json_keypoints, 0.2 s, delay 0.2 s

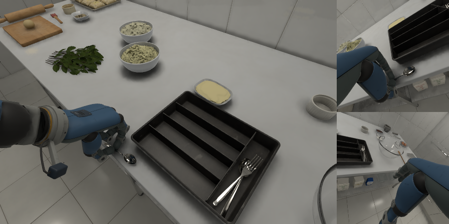R 598 42 238, 0 0 -100, 100 0 0, 154, tips 26 -17 196, 37 167 199, 7 168 200, -22 168 194. L 559 456 4, 0 0 -100, -58 -81 0, 0, tips 30 -61 176, 33 -87 178, 11 -70 119, -18 -65 106. Camera 743 155 521, 0 65 -76, 100 -4 -3
{"right": {"points": [598.5, 42.6, 357.8, 511.5, 42.2, 237.9, 685.1, 42.5, 237.6], "thumb": [26.3, -17.3, 196.4], "index": [37.1, 167.0, 198.5], "middle": [7.0, 167.8, 199.6], "ring": [-22.1, 168.4, 193.7]}, "left": {"points": [558.5, 456.6, 123.8, 552.7, 448.3, 3.8, 564.4, 464.5, 3.8], "thumb": [29.6, -61.3, 175.9], "index": [33.3, -86.7, 178.4], "middle": [10.8, -69.9, 118.9], "ring": [-18.3, -64.6, 106.3]}}

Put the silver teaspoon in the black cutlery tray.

{"right": {"points": [598.5, 42.4, 357.8, 511.6, 42.1, 237.9, 685.2, 42.4, 237.7]}, "left": {"points": [558.3, 457.0, 131.6, 552.5, 448.7, 11.6, 564.1, 465.0, 11.6], "thumb": [29.6, -63.6, 174.6], "index": [33.2, -84.0, 177.2], "middle": [11.0, -69.8, 110.0], "ring": [-18.3, -65.6, 98.4]}}
